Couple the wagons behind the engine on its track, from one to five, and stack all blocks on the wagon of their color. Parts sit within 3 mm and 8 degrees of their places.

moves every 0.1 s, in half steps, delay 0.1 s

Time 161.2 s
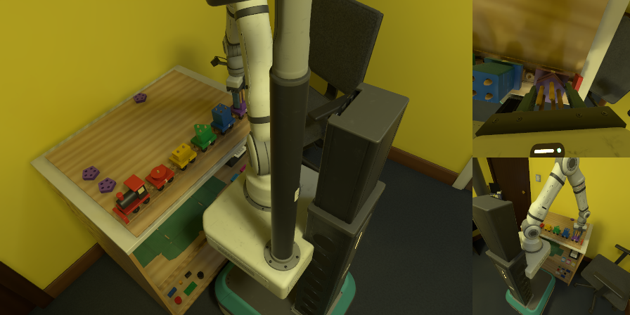C548 R485696495500600500536500593055e498564438

R500500500500500500515
hold
hold
hold
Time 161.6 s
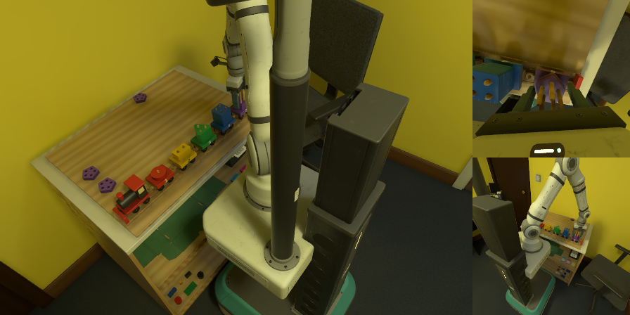C548 R485696495500600500536500593069e498564438

R500496500
R500474500
R498446499
R491416495
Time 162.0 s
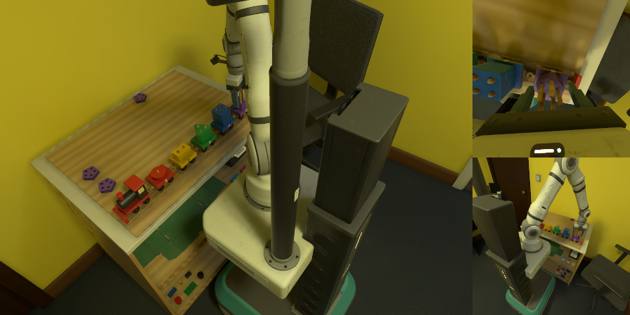C548 R485692495500600500536500593070e498564437

R479404491500498500500
R451418478500496500500
R424444464498494499500
R406474454498494499500
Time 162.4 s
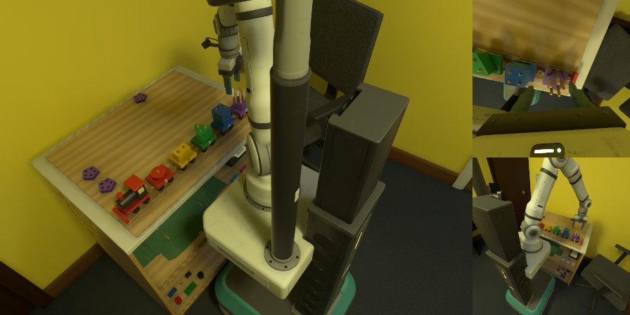C548 R478675491500600500534500594070e499558424

R400496452499494502500
R400514452499492502500
R399522453499492502500
R397524452499492502500
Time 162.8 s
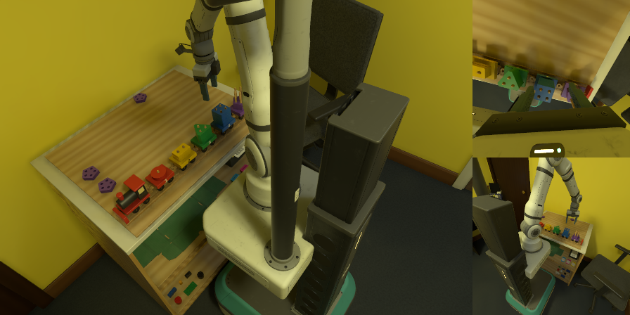C548 R458675481500600500529500596070e493557419

R398524451499494502500
R400524452500494500500
R399524453500494500500
R397524452500492503500
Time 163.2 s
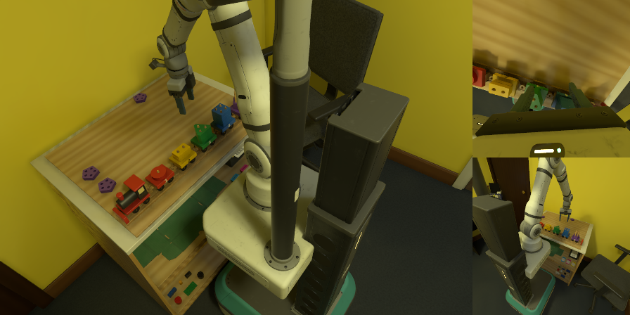C548 R438679471501600500525500597070e484559419

R398524451500492503500
R400524452499494502500
R399524453499494502500
R399524453499492502500
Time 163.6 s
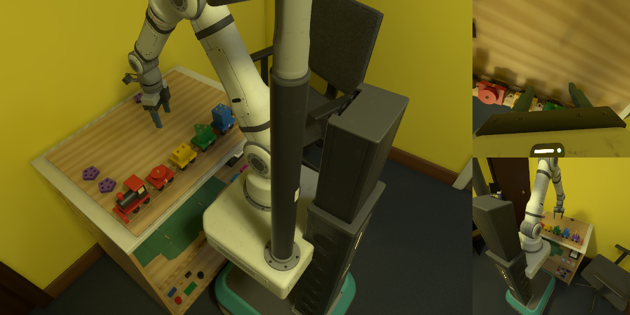C548 R417684461501600500520500598070e473562419

R400524452500492500500
R400524452500494500500
R400524452499494502500
R400524452500492503500
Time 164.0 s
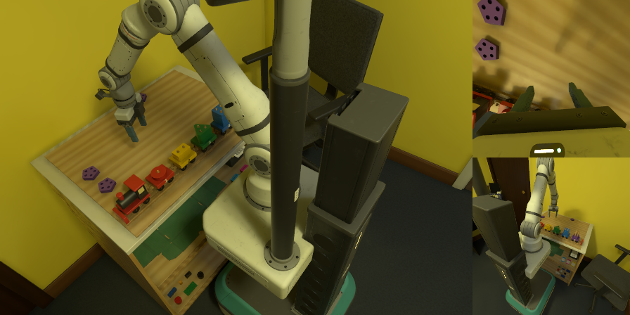C548 R396689451501600500515500599070e459569418

R401524453500492503500
R401522453499494502500
R401522453500494500500
R400526452500492500500
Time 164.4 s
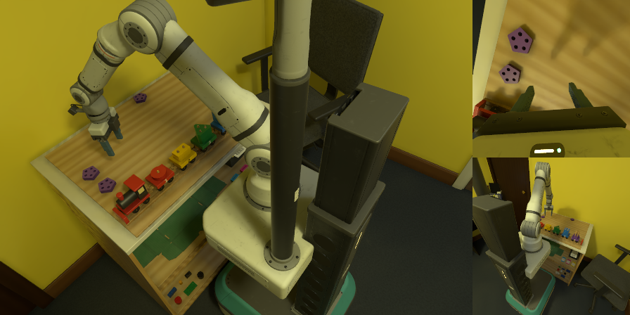C548 R376694441500600500510500599070e446577415

R404530453499492502500
R415534459499494502500
R428536465500496503500
R452534476
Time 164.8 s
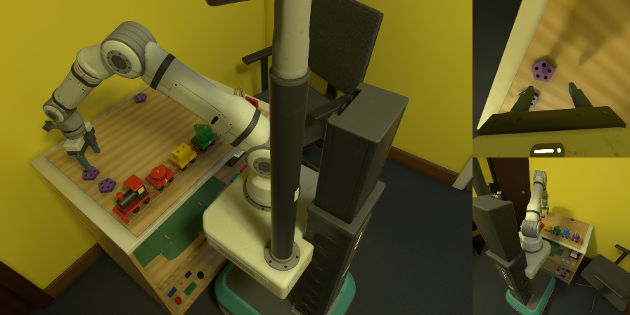C548 R357700432501600500505500600070e433589412

R476528488
R493516496
R498506499500498500500
hold
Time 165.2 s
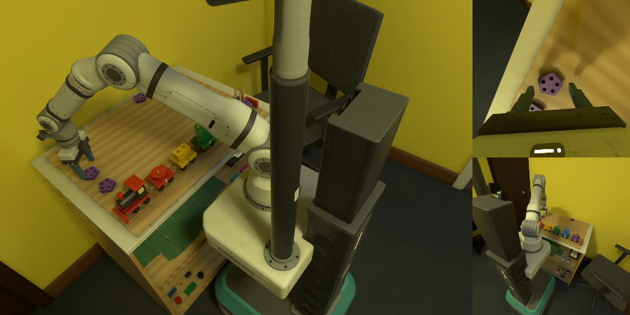C548 R352705429500600500504500600070e427595410

R500498500500500500500
hold
R500502500
R500516500
R500530500
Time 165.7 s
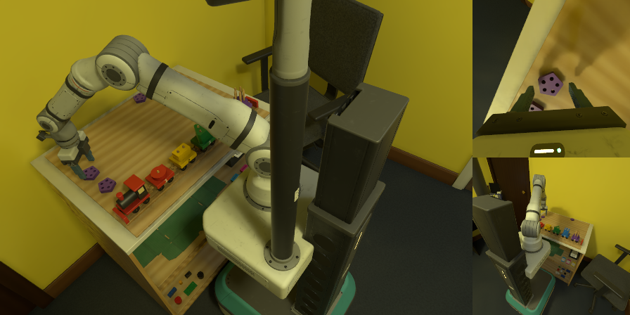C548 R352706429500600500504500600070e427596410

R500534500
R500526500
R500514500
hold
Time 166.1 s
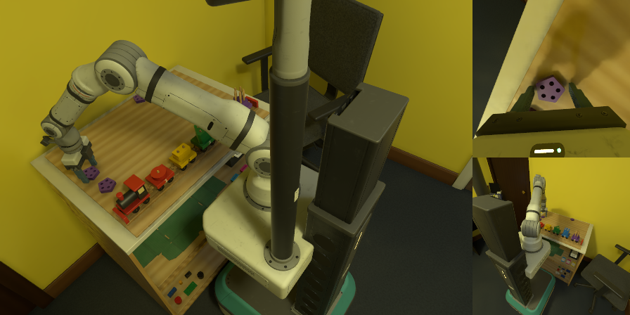C548 R352712429500600500504500600070e425599411

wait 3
R502500501500500500460
R502500501500500500460
R500498500500500500460
R500498500500500500460
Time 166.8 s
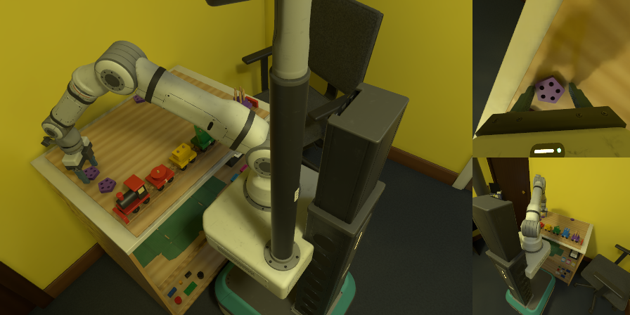C548 R352712429500600500504500600068e425599411

R500500500500500500460
R500500500500500500490
R501496498500500500490
R501472498500500500490
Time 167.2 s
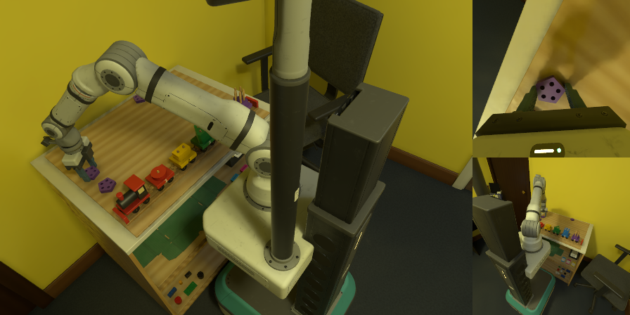C548 R352712429500600500504500600055e425599411

R506444502
R522418511500502500500
R545412521500504500500
R569422533500504500500
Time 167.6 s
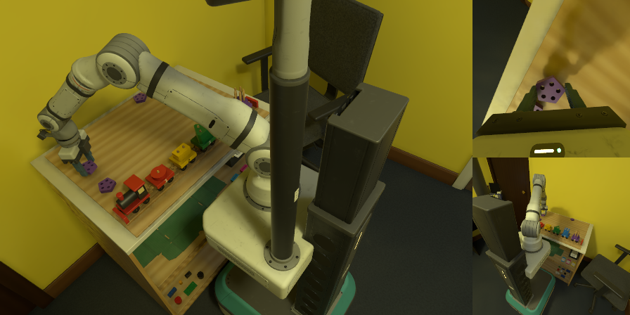C548 R354702430500600500504500600055e429593411

R587440542500506500500
R596460547500506500500
R602472549500508500500
R604482549500508497500
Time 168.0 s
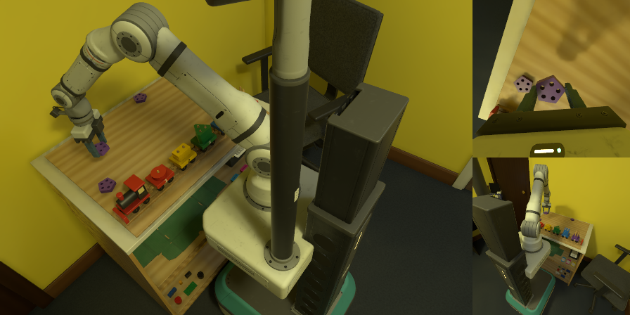C548 R370689438499600500508500600055e443579413

R604486549500508497500
R603488551501506498500
R604486549500506500500
R604486549500508500500
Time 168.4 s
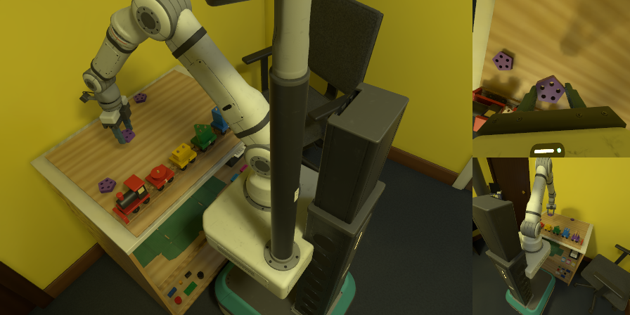C548 R391686449500600500514500599055e457570416

R604486549501508498500
R603486551501508498500
R603486551500506497500
R603486551498506499500
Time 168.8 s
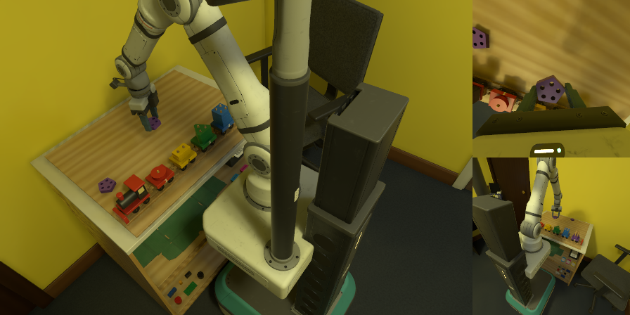C548 R413683459499600500519500598055e470563418

R603488551501508498500
R604486549501508498500
R604486549501508498500
R603486551500506500500
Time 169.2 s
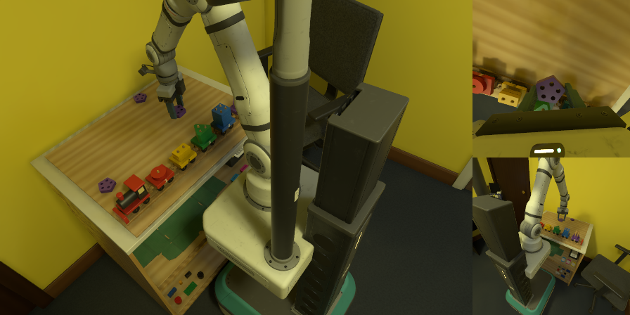C548 R434681469500600500524500597055e481560419

R603486551500506500500
R603486551501508498500
R603488551501508498500
R603488551501508498500
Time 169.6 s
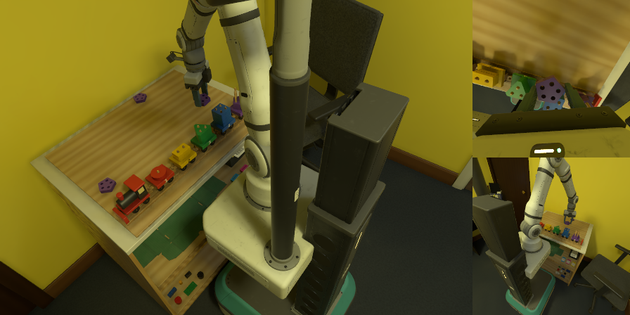C548 R456678480499600500529501596055e491558420

R603490551500506497500
R596494547500506497500
R584498543501506498500
R560504531
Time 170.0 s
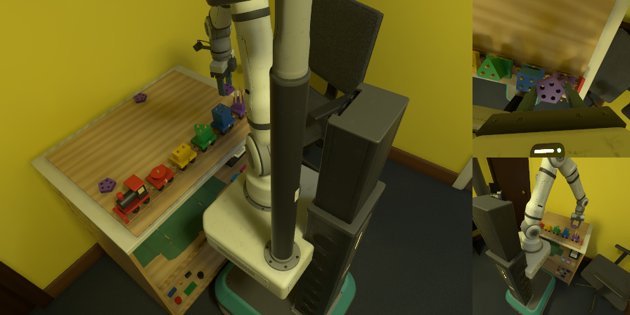C548 R476676490500600499534501594055e498557423

R537508518500502500500
R516508508
hold
R499500502501500498500
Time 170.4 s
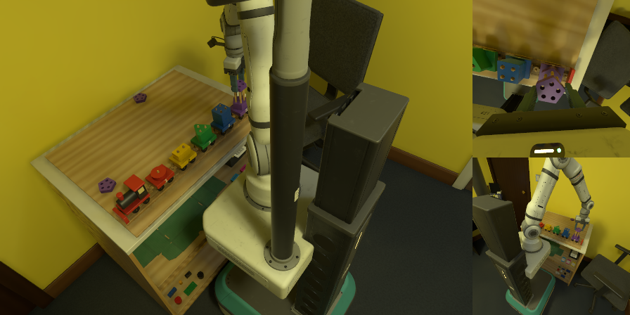C548 R485677494499600499536501593055e500558426

hold
hold
R500506500
R500516500
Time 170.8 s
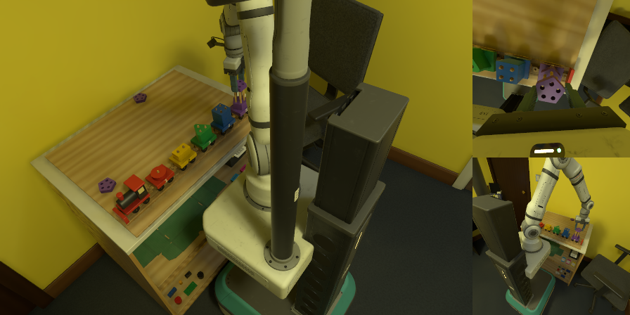C548 R485677495500600500535500594055e500558426

R500524500
R500530500
R500540500
R500550500
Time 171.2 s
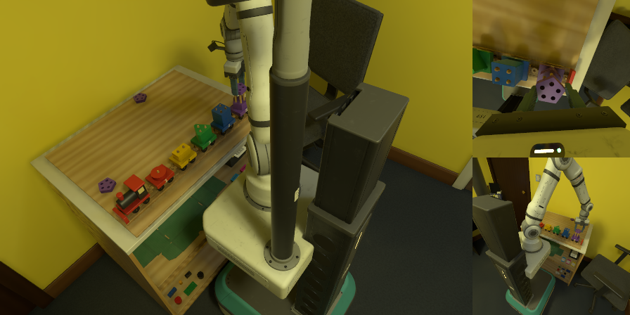C548 R485682495500600500536500593055e500560429

R500548500
R500536500
R500518500
hold
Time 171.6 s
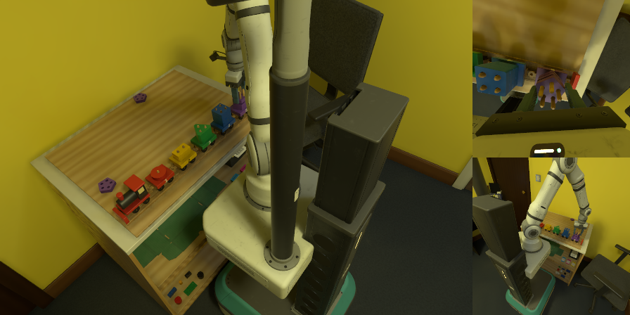C548 R485691495500600500536500593055e498563435

hold
R498500499500500500515
hold
hold
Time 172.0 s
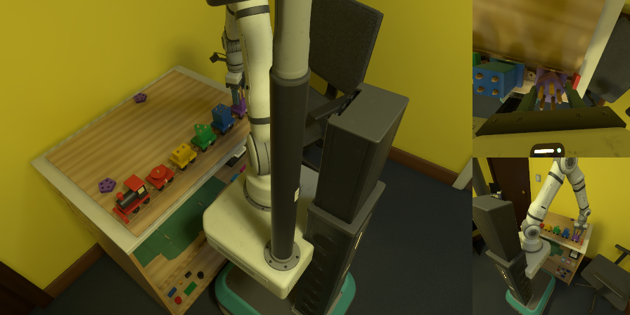C548 R485692495500600500536500593058e498563436

hold
R500496500
R493478502
R478460508
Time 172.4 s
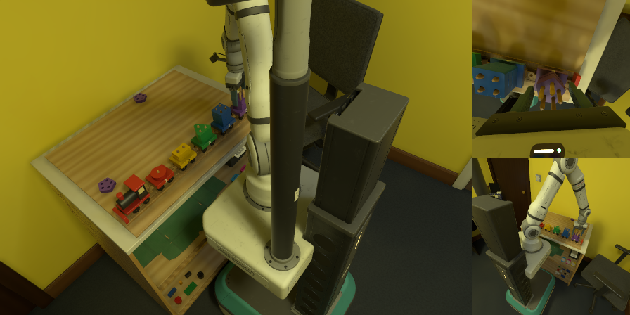C548 R485692495500600500535500593070e498563436

R445462520499500502500
R412478532500500503500
R394498538
R392506538500500503500
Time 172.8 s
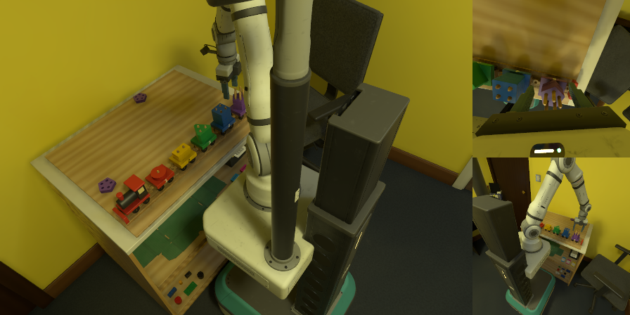C548 R475685498499600500536501593070e495563434

R393510536500500503500
R393512536502500504500
R393514536
R393514536502500504500
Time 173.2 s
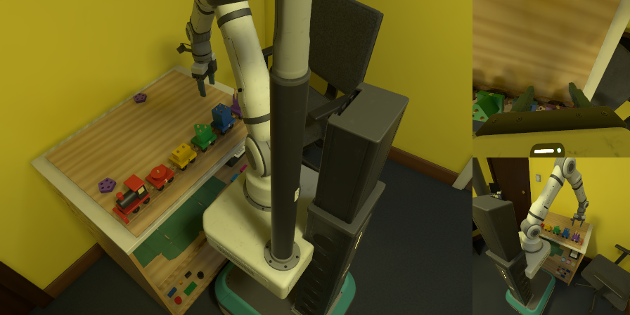C548 R452687506498600500536501593070e484569441

R394514538
R394514538502502504500
R393514536
R393514536502500504500
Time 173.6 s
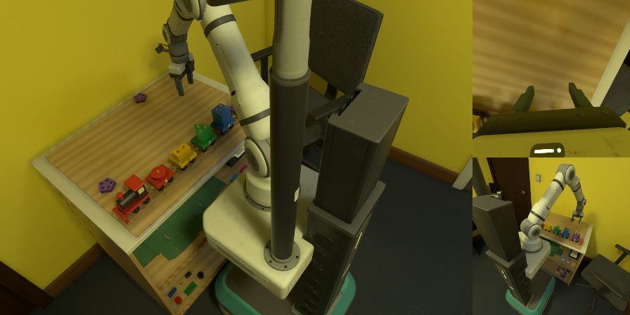C548 R430690513496600501536501593070e472578448

R393514536
R396514536502500504500
R396514536
R394514538
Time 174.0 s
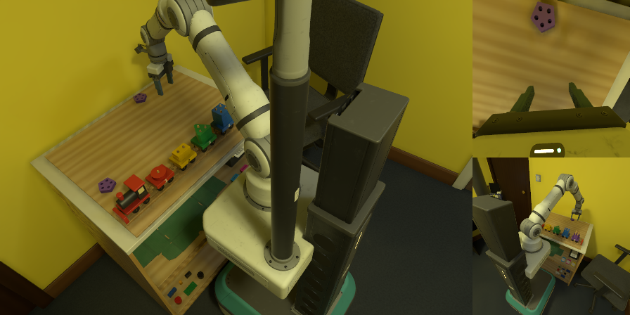C548 R408693521495600501536501593070e460591454

R394520538502500504500
R396526536
R409532532
R426538527503500503500
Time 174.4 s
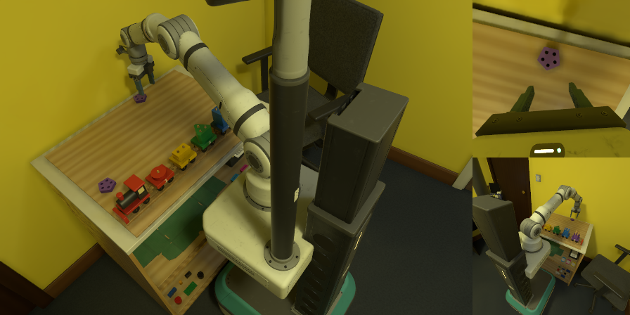C548 R386697528493600502536501593070e448611460

R453536516
R477528507
R492514504
hold
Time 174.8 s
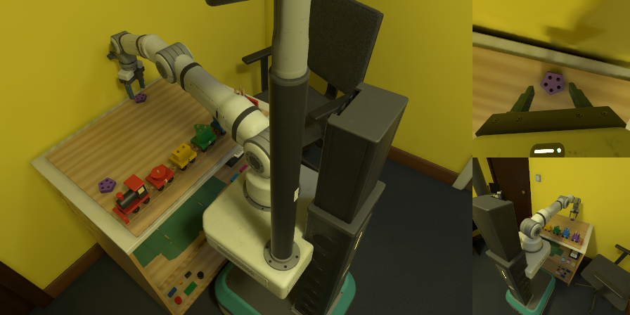C548 R375704531492600503536500593070e442630462

R502500501
hold
hold
R500516500
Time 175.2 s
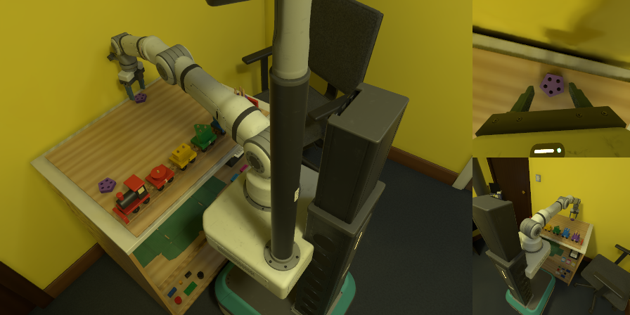C548 R375705532492600503536500593070e442631462

R500532500
R501536498
R500526500
R500512500
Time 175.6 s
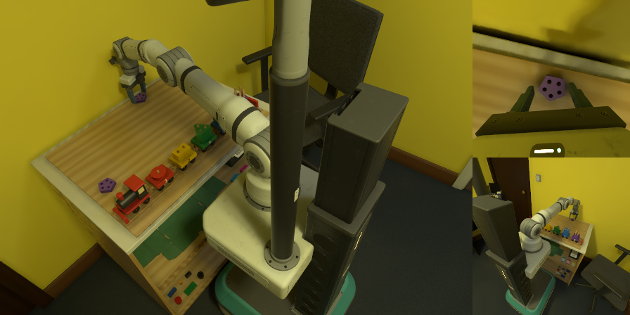C548 R375710532492600503536500593070e442633463

hold
hold
hold
hold
R501500498500500500460
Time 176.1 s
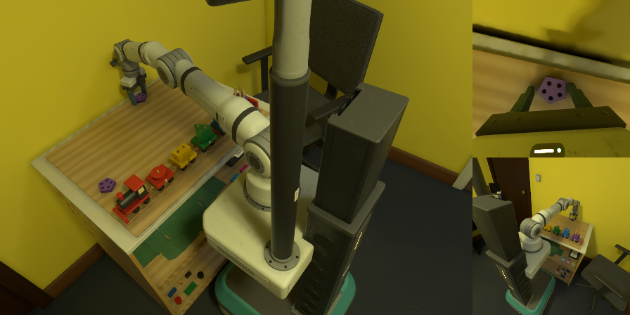C548 R375712532492600503536500593070e441634463

R501500498500500500460
R500500500500500500460
hold
R500498500500500500460
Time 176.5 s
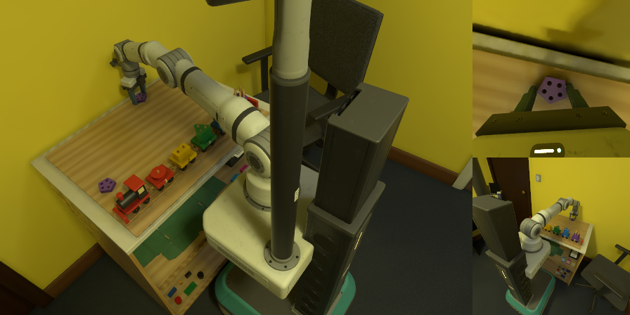C548 R375712531492600503536500593056e441634463

R500498500500500500490
R500494500500500500490
R503472500500500500490
R507442498
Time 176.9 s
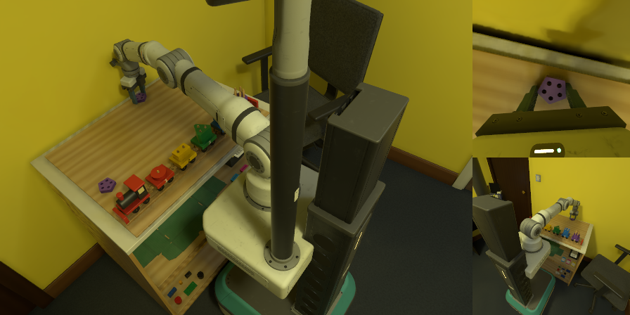C548 R375711532492600503536500593055e441634463

R526416490500504500500
R548408482500508500500
R576418474500512500500
R592436467500516500500
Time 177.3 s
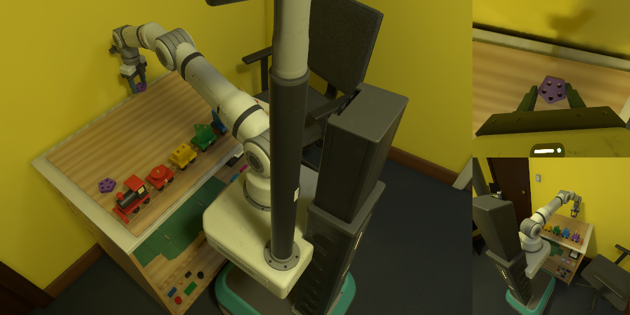C548 R382695529492600504540500592055e445618460

R603458463498518499500
R610470460498518499500
R611480459498518499500
R613482460498518499500
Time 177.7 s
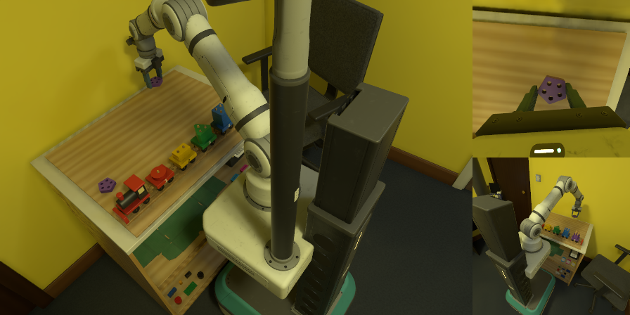C548 R403686522492600505551500586055e458592453

R611482459498518499500
R611482459498518499500
R613482460498518499500
R613484460498518499500
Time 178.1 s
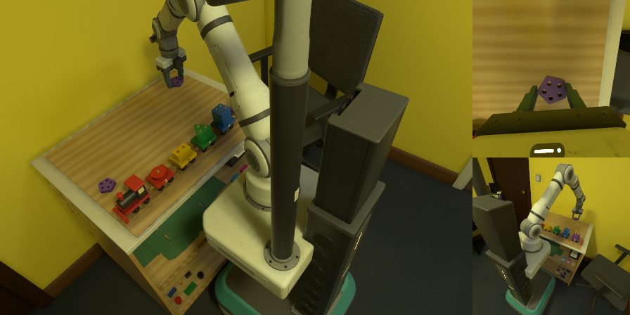C548 R426683514493600505562500579055e471577446

R613484460498518499500
R610482460500518500500
R610482460500518500500
R610482460498518499500
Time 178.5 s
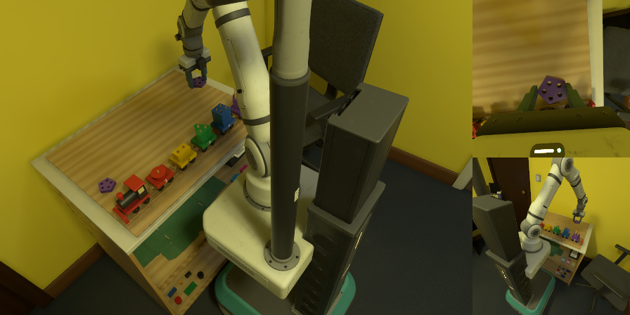C548 R449679506493600506571501570055e484566437

R610484460500518497500
R610486460500518497500
R604488464498516499500
R593494468498514499500
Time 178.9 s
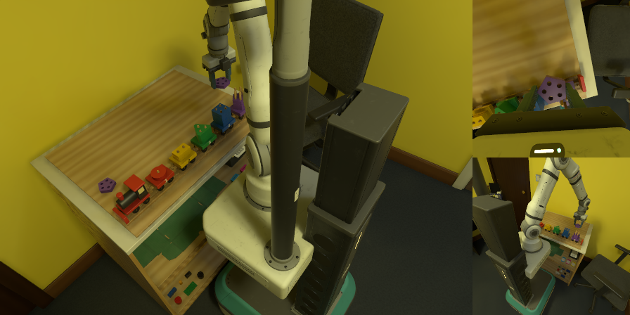C548 R472676498494600507580500560055e496559427

R566502476498510499500
R538508485500506500500
R517506495500504500500
hold
